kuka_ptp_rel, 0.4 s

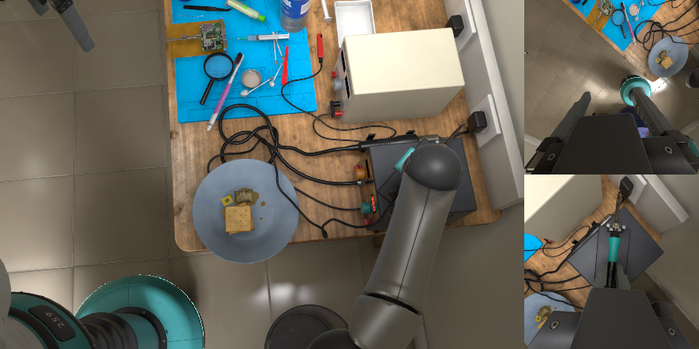R joints 98 34 -106 52 -85 68 -159, 612 -272 167, 31 -2 -95, -5 -100 1, 15. L joints 134 49 -107 87 -62 108 -142, 390 249 384, 0 0 -100, 0 -100 0, 80. Torso joints 183. Camera 261 -209 984, 22 17 -96, 64 -77 1

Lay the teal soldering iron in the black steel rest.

R: PTP_REL {A1 -0.21, A2 -0.10, A3 0.03, A4 -0.23, A5 0.00, A6 -0.15, A7 -0.15}
R: GRIP(35.8)
L: PTP_REL {A1 -0.02, A2 -0.03, A3 -0.01, A4 -0.05, A5 -0.01, A6 -0.01, A7 -0.02}
